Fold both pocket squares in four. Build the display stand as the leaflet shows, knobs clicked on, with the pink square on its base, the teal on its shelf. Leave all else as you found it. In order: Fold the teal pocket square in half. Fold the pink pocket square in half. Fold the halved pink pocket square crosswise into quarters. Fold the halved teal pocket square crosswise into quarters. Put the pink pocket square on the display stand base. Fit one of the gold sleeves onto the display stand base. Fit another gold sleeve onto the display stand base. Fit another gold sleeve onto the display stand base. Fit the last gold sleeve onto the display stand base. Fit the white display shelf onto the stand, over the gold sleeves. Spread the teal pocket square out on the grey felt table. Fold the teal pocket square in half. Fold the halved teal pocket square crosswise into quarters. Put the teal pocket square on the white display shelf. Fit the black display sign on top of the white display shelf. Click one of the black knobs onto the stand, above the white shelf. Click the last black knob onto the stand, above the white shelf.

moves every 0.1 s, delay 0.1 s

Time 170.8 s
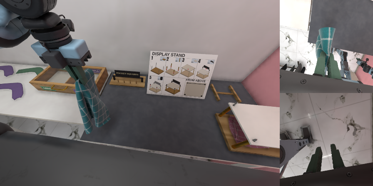C550 R578724219500600500599500486022e619604219 L452558312500600501599500486007e380528292 E508550

hold
hold
hold
hold
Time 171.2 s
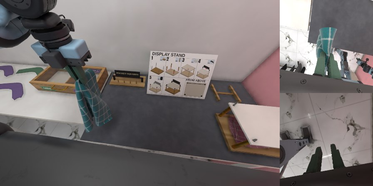C550 R578724219500600500599500486022e619604219 L452558312500600501599500486007e381528292 E508550

hold
hold
hold
hold
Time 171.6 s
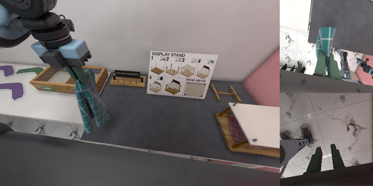C550 R578724219500600500599500486022e619604219 L452558312500600501599500486007e381528292 E508550

hold
hold
hold
hold
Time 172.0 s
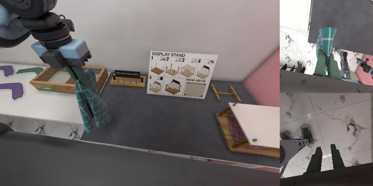C550 R578724219500600500599500486022e619604219 L452558312500600501599500486007e381528292 E508550

hold
hold
hold
hold
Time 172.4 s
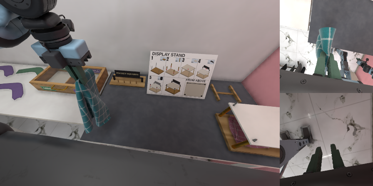C550 R578724219500600500599500486022e619604219 L452558312500600501599500486007e381528292 E508550

hold
hold
hold
hold
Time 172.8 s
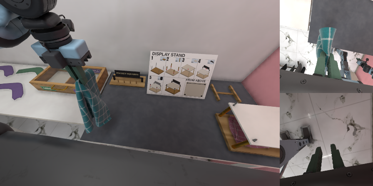C550 R578724219500600500599500486022e619604219 L452558312500600501599500486007e381528292 E508550

hold
hold
hold
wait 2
R498487499497500500500 L509501505
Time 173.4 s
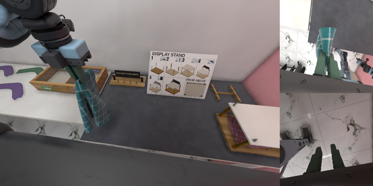C550 R578724219500600500599500486022e619604219 L452558312500600501599500486007e381528292 E508550

R497472499494500501500 L519503511
R497460499491500502500 L528504517
R496453497489500502500e521473513 L533504520
R494450497488500502500 L535505521
